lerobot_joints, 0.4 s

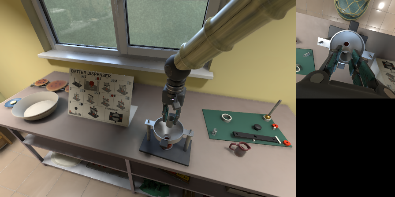R joints 152 -2 38 117 -25 -41 53, 558 79 224, 0 -1 -100, -1 100 -1, 31. Torso joints 604. Base. Camera 130 30 664, 73 26 -63, 34 -94 0
{"j1.pos": 151.6, "j2.pos": -1.6, "j3.pos": 37.5, "j4.pos": 117.4, "j5.pos": -24.7, "j6.pos": -41.5, "j7.pos": 53.0, "grip.pos": 28, "t1.pos": 603.9, "forward.pos": 0.0, "left.pos": 0.0, "turn_left.pos": 0.0}

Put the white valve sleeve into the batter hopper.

{"j1.pos": 147.9, "j2.pos": -4.9, "j3.pos": 35.6, "j4.pos": 118.5, "j5.pos": -25.9, "j6.pos": -34.9, "j7.pos": 54.3, "grip.pos": 0, "t1.pos": 603.5, "forward.pos": 0.0, "left.pos": 0.0, "turn_left.pos": 0.0}
